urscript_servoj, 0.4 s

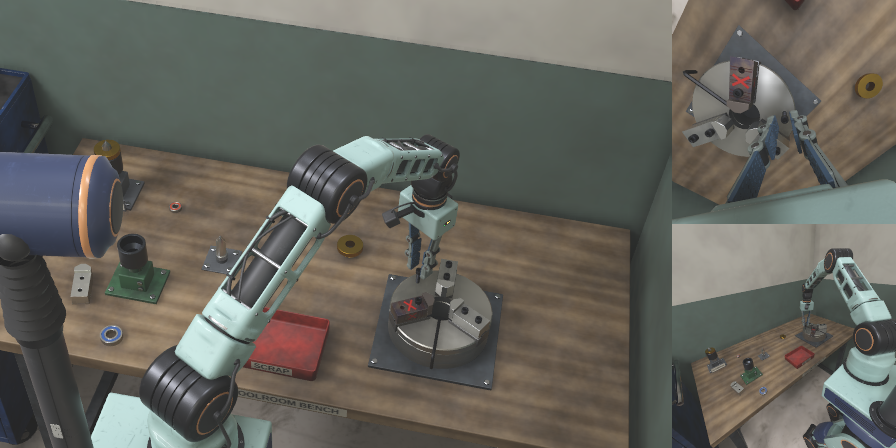R joints 30 50 2 74 -2 56 8, 567 -291 129, 1 0 -100, 58 81 0, 22. Torso joints 397. Base. Camera -752 -324 1592, 68 11 -72, 18 -98 3
servoj([0.5226, 0.8755, 0.0428, 1.2853, -0.0367, 0.9740, 0.1437])
rq_move(214)
set_torso([0.397])
set_base([0.000, 0.000, 0.0000])

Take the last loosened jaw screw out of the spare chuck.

servoj([0.4958, 0.7362, -0.0763, 1.4973, 0.0756, 0.9093, 0.5342])
set_base([0.000, 0.000, 0.0001])
